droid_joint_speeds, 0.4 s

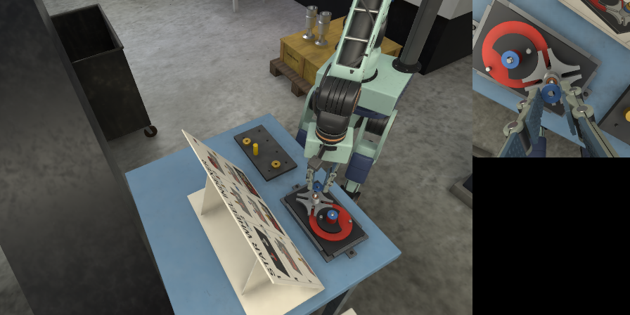R joints -20 27 -9 107 5 47 -12, 489 105 1002, 0 0 -100, 36 -93 0, 25. Torso joints 412. Base. Camera 961 246 1655, -49 -43 -76, -59 80 -7

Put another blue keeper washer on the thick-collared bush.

[0.01, 0.04, 0.01, 0.01, 0.01, -0.06, -0.01, 1.00, 0.000, 0.000, 0.000, 0.000]
